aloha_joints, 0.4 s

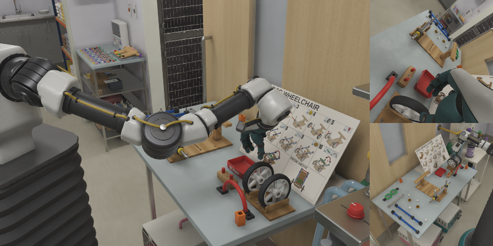R joints 30 60 63 86 -90 -83, 441 -584 174, 15 -8 -98, 50 86 0, 39, tips 15 20 125, 23 74 126, 6 74 125, -10 40 66, -21 39 59. Torso joints 436. Base. Camera -473 -964 734, 74 52 -42, 56 -83 -5
[0.531, 1.043, 1.095, 1.502, -1.570, -1.443, 0.41, 0.015, 0.020, 0.125, 0.023, 0.074, 0.126, 0.006, 0.074, 0.125, -0.010, 0.040, 0.066, -0.021, 0.039, 0.059, 0.436, 0.000, 0.000, 0.000]

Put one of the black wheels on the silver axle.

[0.542, 1.021, 1.064, 1.478, -1.565, -1.468, 0.40, 0.015, 0.020, 0.125, 0.023, 0.074, 0.126, 0.006, 0.074, 0.125, -0.010, 0.041, 0.066, -0.021, 0.039, 0.059, 0.436, 0.000, 0.000, 0.000]
